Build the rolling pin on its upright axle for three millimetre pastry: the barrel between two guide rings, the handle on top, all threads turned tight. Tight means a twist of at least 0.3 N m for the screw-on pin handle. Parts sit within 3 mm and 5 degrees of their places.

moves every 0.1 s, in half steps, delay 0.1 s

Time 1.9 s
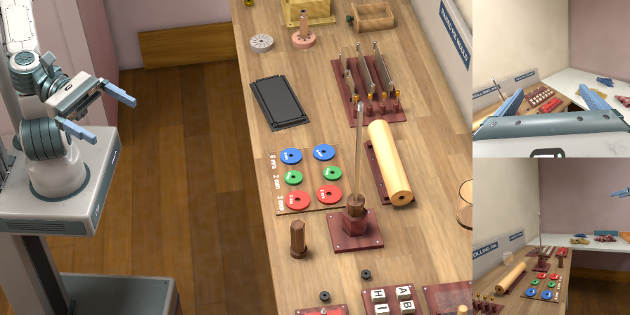C544 R426741534582516445444501417110e352731650

hold
B504500504
B515500515
B531501530
R509502500 B545502545
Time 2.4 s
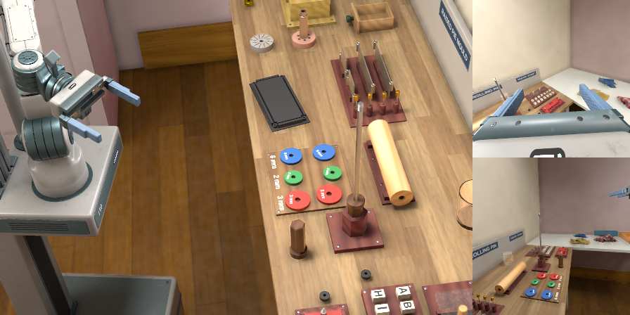C544 R434741536584515448448502415110e356731650

B555503554
R504500502 B560503557
B560503557
B555503553
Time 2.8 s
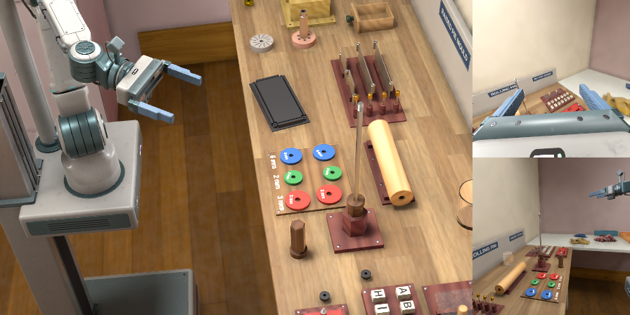C544 R470741552591516463462502408110e374731651

B546502545
B534501532
B519501516
R495500497
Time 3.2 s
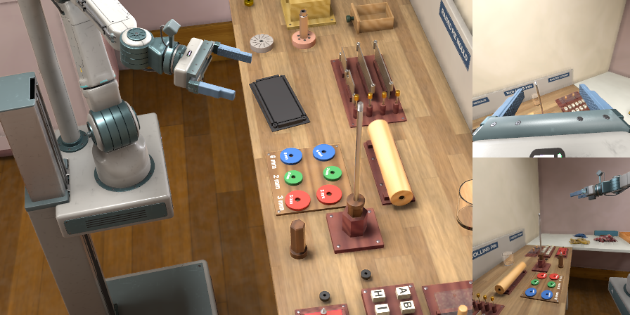C544 R491741565595516472472501404110e385731653

R493498496
hold
hold
hold
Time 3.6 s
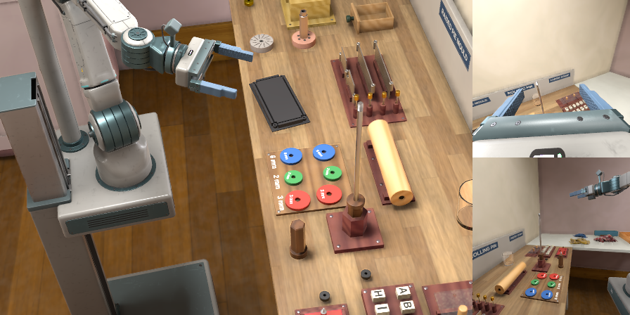C544 R490741564595516472471501404110e385731653

hold
hold
hold
R504510502499498502468 B500500500
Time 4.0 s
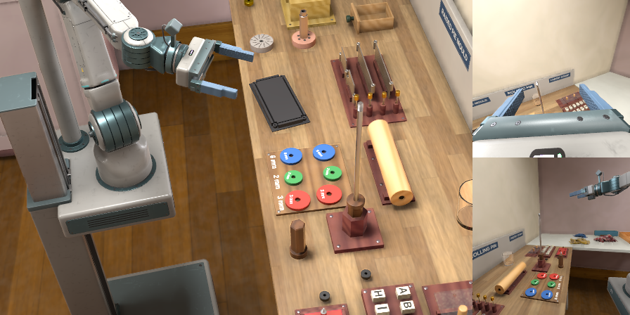C544 R490741564595516472471501404110e385731653

R508522506499496502500
R517538511500492504500
R524554515499488506500
R532576521500482509500
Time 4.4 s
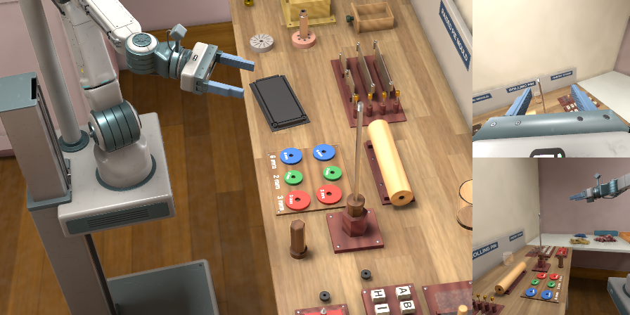C544 R493748566596518477477500403078e385729650

R536590526499480511500
R539598528498478512500e527482453
R541602529498478512500e536480446
R541604529498478512500e540480438
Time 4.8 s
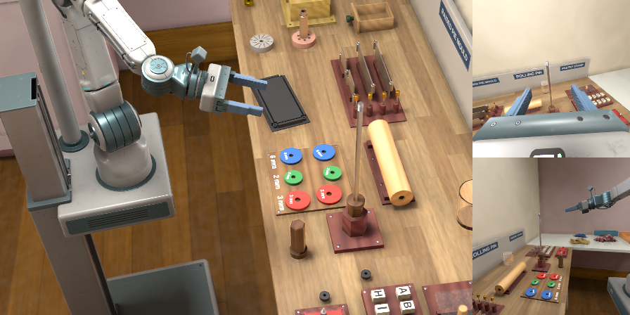C544 R501768572596526491492497400078e390726640

R540604531498476512500
R539604530498476512500
R539604530498476512500
R539602530498478512500
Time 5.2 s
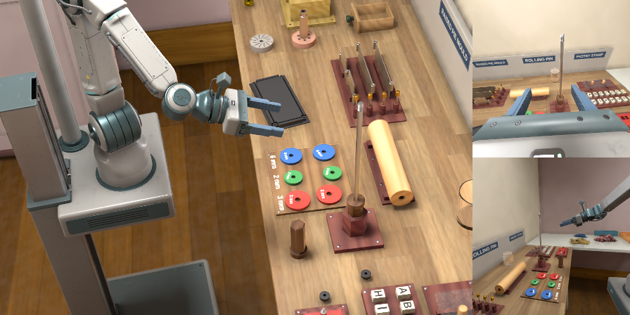C544 R509790578594534507509496400078e400722624

R539602530498478512500
R539604530498478512500
R539604528498478512500
R539602528498476512500
